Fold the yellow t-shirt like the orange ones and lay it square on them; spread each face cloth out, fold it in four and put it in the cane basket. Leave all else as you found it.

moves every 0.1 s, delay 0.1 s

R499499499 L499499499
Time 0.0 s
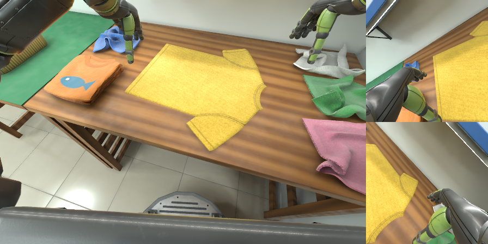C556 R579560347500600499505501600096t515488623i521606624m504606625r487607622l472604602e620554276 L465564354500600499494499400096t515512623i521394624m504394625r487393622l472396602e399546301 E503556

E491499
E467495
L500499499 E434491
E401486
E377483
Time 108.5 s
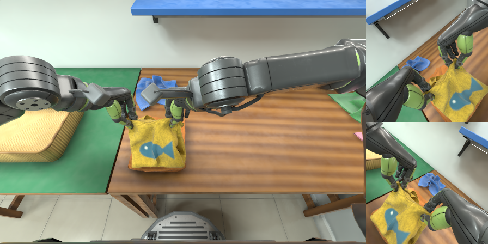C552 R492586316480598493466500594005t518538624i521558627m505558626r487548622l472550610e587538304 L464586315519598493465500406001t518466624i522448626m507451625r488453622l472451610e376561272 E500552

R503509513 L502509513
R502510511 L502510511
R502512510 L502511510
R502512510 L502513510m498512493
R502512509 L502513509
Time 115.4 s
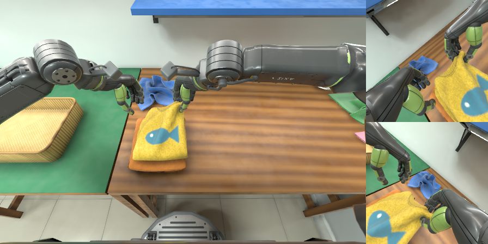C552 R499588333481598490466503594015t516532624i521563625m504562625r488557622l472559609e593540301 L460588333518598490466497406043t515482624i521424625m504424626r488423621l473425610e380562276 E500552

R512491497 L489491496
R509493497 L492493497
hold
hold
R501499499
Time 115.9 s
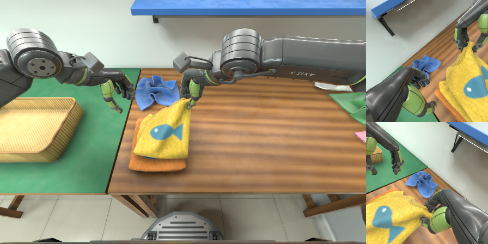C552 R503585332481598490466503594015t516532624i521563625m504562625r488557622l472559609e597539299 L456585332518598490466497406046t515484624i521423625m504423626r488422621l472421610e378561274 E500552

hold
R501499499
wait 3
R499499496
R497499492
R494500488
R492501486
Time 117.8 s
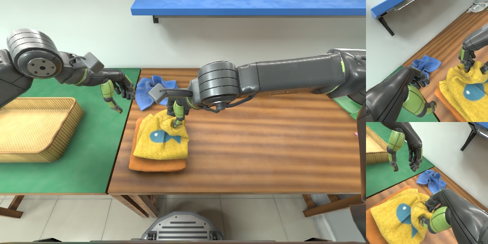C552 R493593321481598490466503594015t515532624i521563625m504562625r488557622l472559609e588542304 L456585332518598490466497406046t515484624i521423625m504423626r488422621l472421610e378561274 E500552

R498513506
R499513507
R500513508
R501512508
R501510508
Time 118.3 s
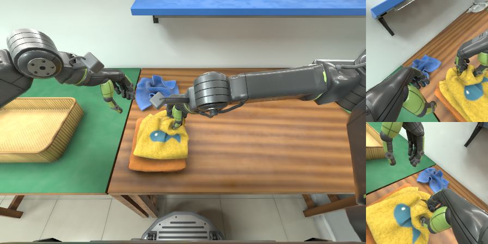C552 R492601325481598490466503594015t515532624i521563625m504562625r488557622l472559609e587547305 L456585332518598490466497406046t515484624i521423625m504423626r488422621l472421610e378561274 E500552

R502509507
R502507505
R502504503
R501502502
hold
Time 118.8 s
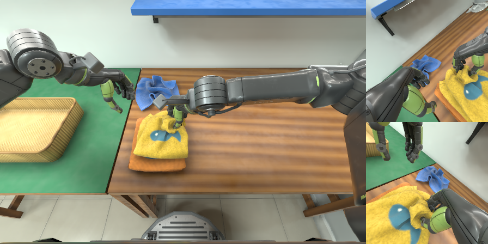C552 R492605328481598490465503594015t516532624i521562625m504562625r488557622l472559609e587549305 L456585332518598490466497406046t515484624i521423625m504423626r488422621l472421610e378561274 E500552

hold
hold
R501496500
R501492501
R501488503e498490500
R500485504
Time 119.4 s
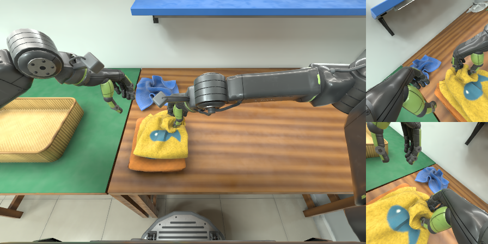C552 R492603329481598490466503594015t516532624i521563625m504562625r488557622l472559609e587548305 L456586332518598490466497406046t515484624i521423625m504423626r488422621l472421610e378561274 E500552

R500487505
R500491506
R499494509
R498497510
R498499512
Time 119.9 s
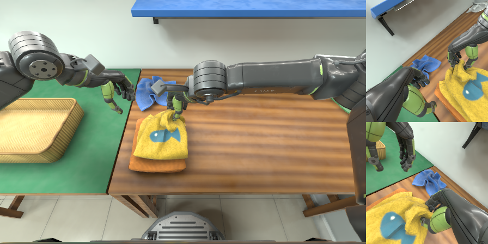C552 R492599333481598490466503594015t515532624i521563625m504562625r488557622l472559609e586546305 L456586332518598490466497406046t515484624i521423625m504423626r488422621l472421610e377561273 E500552

R497500513
R498501512
R499503509
R499505507
R500507505
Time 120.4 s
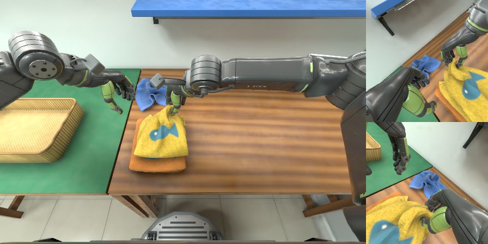C552 R490601339481598490466503594015t515532624i521563625m504562625r488557622l472559609e584547306 L456586332518598490466497406046t515484624i521423625m504423626r488422621l472421610e378561273 E500552

R500507503
R500505501
R501502500
hold
hold
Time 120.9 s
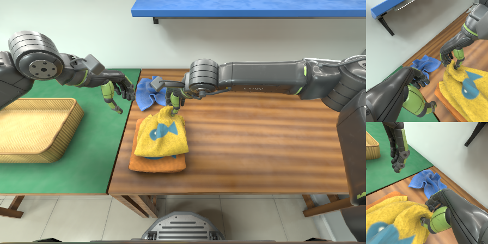C552 R490603341481598490466503594015t515532624i521563625m504562625r488557622l472559609e583549306 L456586332518598490466497406046t515484624i521423625m504423626r488422621l472421610e378561273 E500552

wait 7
R502497498t500510498i500495499m500497499
R505493497t502523492i499488496m500494497
R507489495t504534484i499482493m500490496
R508487494t505533482i499482492m501490496r500499500l500499500
R507486493m501490496
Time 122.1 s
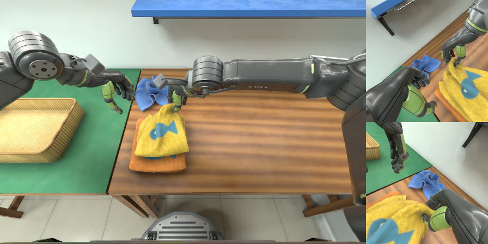C552 R492600339481598490466503594002t515541622i521558624m504559624r488557622l472559609e585547306 L456586332518598490466497406046t515484624i521423625m504423626r488422621l472421610e378561273 E500552

R506485492i499482492r500498500l500498500
R504485491t505532482i499481492m500488495
R504485491r500498500l500498500
R503485490
R503485489t505532481i500479491m501488495r500498500
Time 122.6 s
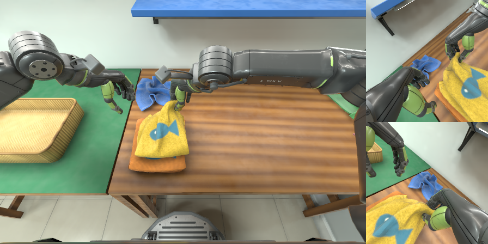C552 R494593336481598490466503594002t515542622i519559624m504559625r488555622l472556609e588543304 L456586332518598490466497406046t515484624i521423625m504423626r488422621l472421610e378561273 E500552

R503486488
R503486488
R502487488
R502487488
R502488487
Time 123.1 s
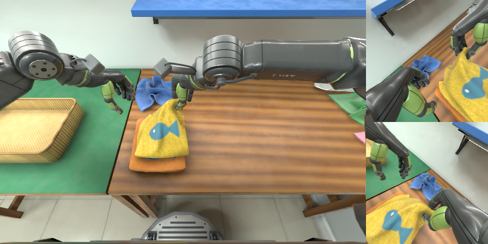C552 R495586330481598490466503594002t514542622i516559624m504559625r488554622l472556609e590539302 L455586332518598490466497406046t515484624i521423625m504423626r488422621l472421610e377561273 E500552

R502490486
R501490486
R501490486
R502491485
R502492484e501491496
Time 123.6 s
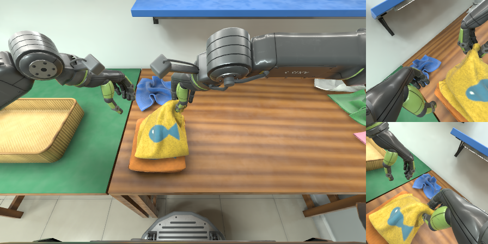C552 R495581323481598490466503594002t514542622i516559624m504559625r488554622l472556609e591536301 L456586332518598490466497406046t515484624i521423625m504423626r488422621l472421610e378561273 E500552

R501492484
R501493484
R501493485
R501495487
R501496489
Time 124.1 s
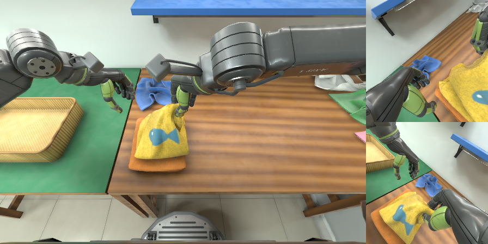C552 R496576315481598490466503594002t514542622i516559624m504559625r488554622l472556609e591531300 L456585332518598490466497406046t515484624i521423625m504423626r488422621l472421610e378561274 E500552

R501497492
R501498495
hold
hold
hold
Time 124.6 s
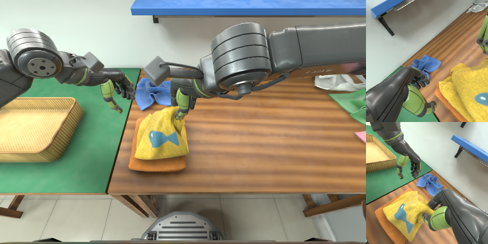C552 R496576312481598490466503594002t514542622i516559624m504559625r488554622l472556609e591530300 L456585332518598490466497406046t515484624i521423625m504423626r488422621l472421610e378561274 E500552

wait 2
R501498497498500499500
R501497493497500499500
R500496490496500498500
R500495487495500498500
R501495486494500498500
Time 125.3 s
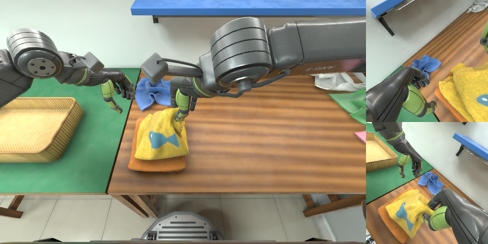C552 R496575310483598486466508594002t514542622i516559624m504559625r488554622l472556609e590528300 L456585332518598490466497406046t515484624i521423625m504423626r488422621l472421610e378561274 E500552

R501496486493500497500
R500496487493500497500
R500497487493500498500
R501498487492500498500
R501498487492500497500t506533481
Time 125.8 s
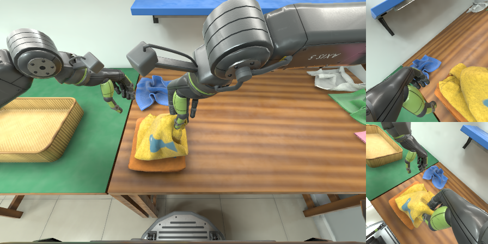C552 R496573302488596474466521592002t514542622i516559624m504558625r488554622l472556609e587526300 L456585332518598490466497406046t515484624i521423625m504423626r488422621l472421610e378561274 E500552

R500498486492501497500l500499500
R499499486492502497500
R500499488493502498500m500488495
R500499490494501498500
R500499491495501498500
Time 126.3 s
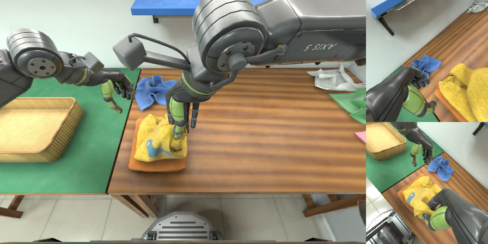C552 R495573295491591460470535589001t514542622i516559624m504558625r488554622l472555609e584525301 L456585332518598490466497406046t515484624i521423625m504423626r488422621l472421610e378561274 E500552

R501500494496501499500
R501499497
hold
hold
hold
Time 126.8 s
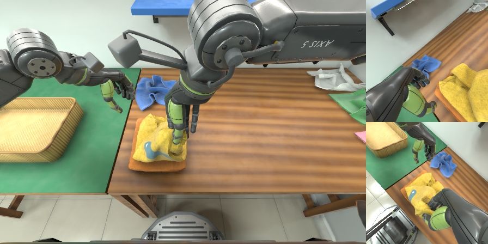C552 R495573293493589455472541587001t514542622i516559624m503558625r488553622l472555609e583525302 L456585332518598490466497406046t515484624i521423625m504423626r488422621l472421610e378561274 E500552

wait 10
R502499502501500500500
R503499506503499501500
R505500509505499502500e507499496
R505500512506499502500
R505500513506499502500
R505501513506499502500
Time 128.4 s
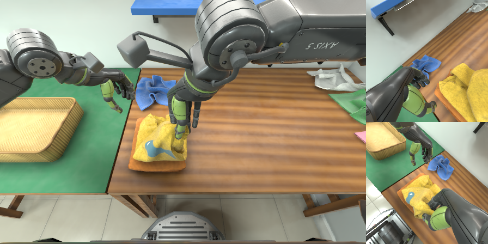C552 R496573297491592461470535589001t514542622i516559624m503558625r488553622l472555609e585525301 L456585332518598490466497406046t515484624i521423625m504423626r488422621l472421610e378561274 E500552

R506501513506499502500
R506501512506499502500
R505502512506499502500
R505503512505500502500
R505503512505500502500
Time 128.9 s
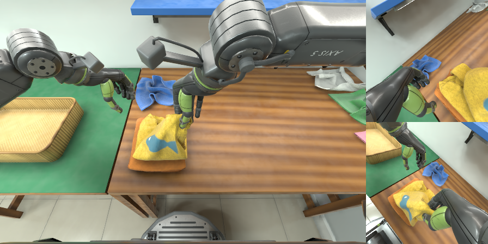C552 R499574305489595471467524591001t514542622i516559624m503558625r488553622l472555609e590528300 L456585332518598490466497406046t515484624i521423625m504423626r488422621l472421610e378561274 E500552

R505504512505500502500i504478491
R505505512505500502500
R505506511506500502500
R505507511506500502500m502488495r500499500
R505508511505500502500
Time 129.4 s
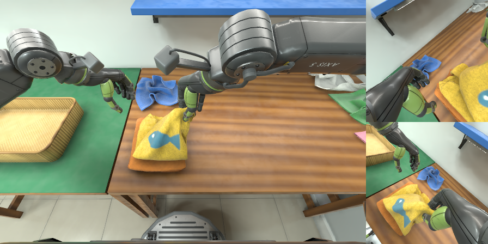C552 R501577312485597480466514593001t514542622i516559624m503558625r488553622l472555609e594532298 L455585332518598490466497406046t515484624i521423625m504423626r488422621l472421610e378561274 E500552

R504508510504500502500
R504507508504501501500
R503505505503501501500
R502503503502500501500
R502501502
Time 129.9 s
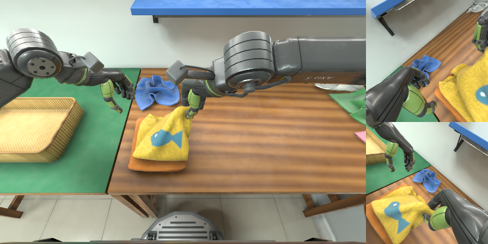C552 R503582318483598488466506594001t514542622i516559625m504558625r488553622l472555609e597536298 L455585332518598490466497406046t515484624i521423625m504423626r488422621l472421610e378561274 E500552

hold
hold
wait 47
R499497496500499502500
R496494494500497503500
R494492491500495504500
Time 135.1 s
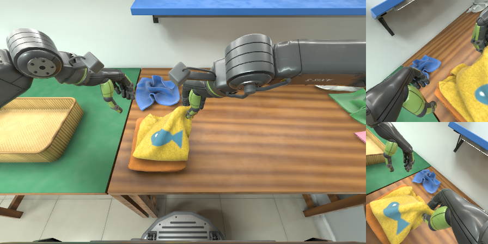C552 R503582318482598488465505594001t515542622i516559625m504558625r488553622l472555609e598536297 L456585332518598490466497406046t515484624i521423625m504423626r488422621l472421610e378561274 E500552

R493491489500493505500l501499500
R492492490500493506500
R491492491500493506500
R491494493499493505500
R491496495499493505500
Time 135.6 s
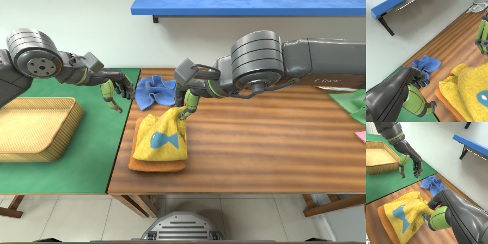C552 R498578313474596486454501589001t515542622i516559625m504558625r488553622l473554609e599538297 L455585332518598490466497406046t515484624i521423625m504423626r488422621l472421610e378561274 E500552

R490497497498492504500e498503502
R490499499498492504500e498503502
R490500500498492504500t505533481
R490501500498493504500
R490501500498493503500
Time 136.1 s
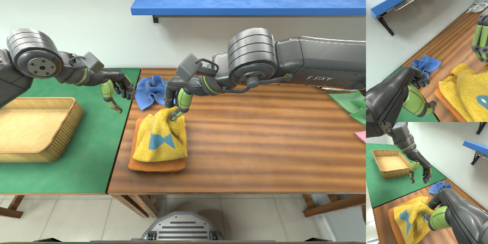C552 R492577312470593478442500581001t515542622i516559625m504558625r488553622l473554609e598540298 L455585332518598490466497406046t515484624i521423625m504423626r488422621l472421610e378561274 E500552

R490502500498492503500
R491502500498492503500
R492503500498494502500
R494502501499496502500
R496502500500497501500
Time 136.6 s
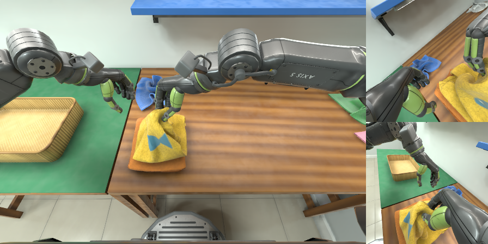C552 R486579312469590470431500573001t515542622i516559625m504558625r488553622l473554609e595544301 L456585332518598490466497406046t515484624i521423625m504423626r488422621l472421610e378561274 E500552

hold
hold
hold
hold
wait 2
R502499499500501500500 L501499500501503500500r500501500
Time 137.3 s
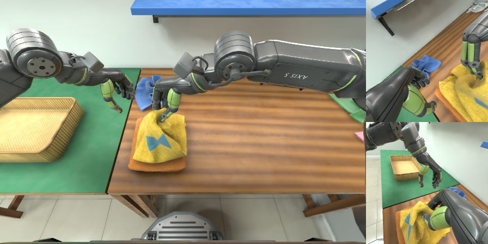C552 R485579313469590469430500571001t516542622i516559625m504558625r488553622l473554609e594545301 L456585332518598490466497406046t515484624i521423625m504423626r488422621l472421610e378561274 E500552

R504499500500502499500 L501500500503507500500
R506499500501503498500 L501501500505510499500
R507498499502504498500 L501501501506513499500
R508499499502505498500 L501501502506515499500
R508499500502505498500 L501501502506515498500
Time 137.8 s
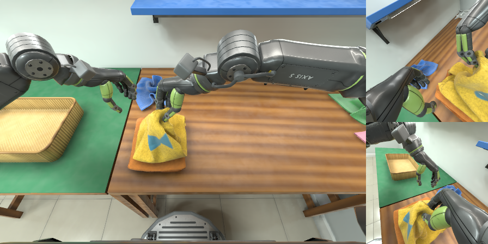C552 R488579313469591473433500575001t515542622i516559625m504558625r488553622l473554609e595544300 L456586333518598494450504413046t515484624i521423625m504423626r488423621l472421610e377562272 E500552

R507499501501505498500 L501501501507515497500
R507499501501505498500 L501502501506514497500
R507499500502504498500 L501502501506514497500
R507498500502504498500 L501502501506515497500
R507499500501504498500 L501502501506515497500
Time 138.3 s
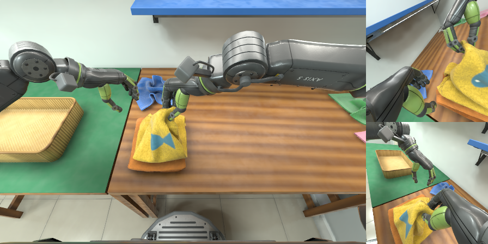C552 R491579314471593478440500580001t515542622i516559625m504558625r488553622l473554609e597542299 L456587335522597500429516431046t515484624i521423625m504423626r488423621l472421610e375565269 E500552

R507499500501504498500 L501502501506514496500
R507499500501504498500 L501502501505514495500e500503499
R506499500501504498500 L501502500505515495500
R506499501501504498500 L501502500505515495500
R506499501502504498500 L501503500505515495500
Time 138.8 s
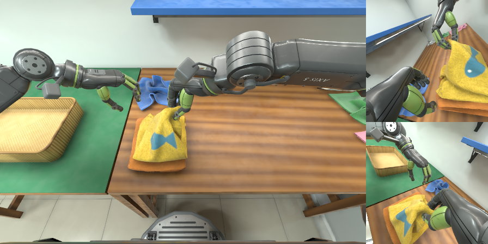C552 R494579315473594482447501585001t515542622i516559625m504558625r488553622l473554609e598540298 L456589335531595502415529456046t515484624i521423625m504423626r488423621l472421610e376567268 E500552

R506499500502504498500 L501503500504514495500
R506499500501503499500 L502503499504514495500
R506500501501503499500 L503503499504515494500
R506500501501504498500 L503503500503515494500
R505500501501504498500 L503503501502514494500
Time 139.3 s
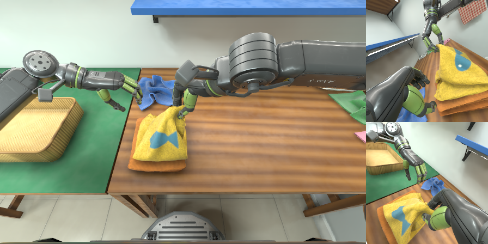C552 R497580316474596486453500588001t515542622i516559625m504558625r488553622l473554609e599539297 L457591336542591499410541482046t515484624i521423625m504423626r488423621l472421610e379573271 E500552

R505500501501503498500 L504503500502514493500
R505500501501503498500 L505504500502514493500
R505500501501503499500 L506504500502514493500i500501500
R505501501500503499500 L506503501501514493500
R505501501500503498500 L506503501500515493500
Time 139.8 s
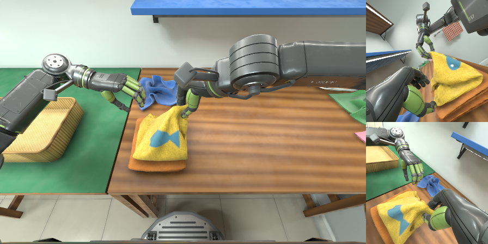C552 R500580317477597489458500591001t515542622i516559625m504558625r488553622l473554609e599538297 L460593336552585490416553507046t515484624i521423625m504423626r488423621l472421610e386579278 E500552

R505501501501503498500 L507503501500515493500
R505501501501503499500 L508504500500514493500
R505502501501503499500 L508505500499514493500
R504502501501502498500 L508504501499514493500
R503501501 L508503501499512494500
